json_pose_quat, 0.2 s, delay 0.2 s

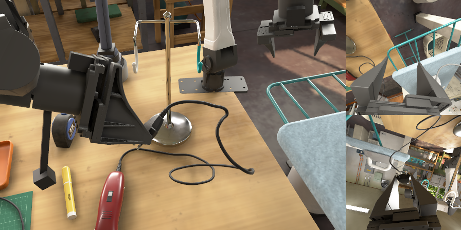R 454 113 963, -12 91 -40, -84 -31 -44, 34. L 226 423 941, 22 17 -96, 33 91 24, 75. Camera 737 144 1288, -70 4 -71, 6 100 0
{"right": {"position": [0.454, 0.113, 0.963], "rotation": [0.449, -0.748, 0.378, 0.310], "gripper": 0.034}, "left": {"position": [0.226, 0.423, 0.941], "rotation": [0.091, 0.178, 0.974, 0.106], "gripper": 0.075}}

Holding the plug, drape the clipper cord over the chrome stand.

{"right": {"position": [0.424, 0.124, 0.987], "rotation": [0.486, -0.746, 0.280, 0.359], "gripper": 0.031}, "left": {"rotation": [0.092, 0.178, 0.974, 0.106]}}
